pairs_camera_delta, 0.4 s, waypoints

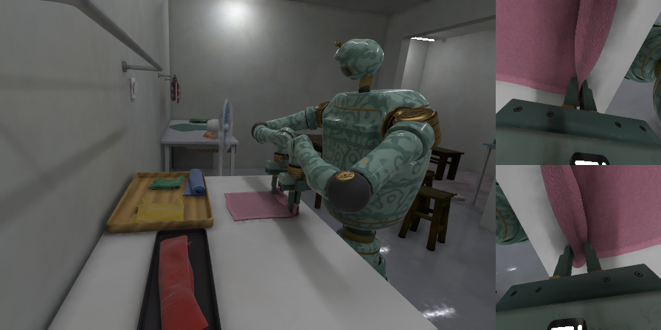R 119 104 1045, -11 97 23, -97 -5 -25, 23. L 155 147 896, -7 96 27, 97 0 24, 7. Base. Camera 386, 6 -96 -26

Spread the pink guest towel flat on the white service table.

R: position x=+6 y=+1 z=+1 rotation rx=+0.2 ry=+0.1 rz=-0.4 grip=-1 | L: rotation rx=-0.1 ry=+0.0 rz=+0.0 grip=+1 | base forward=+0 left=+0 turn_left=+0.0
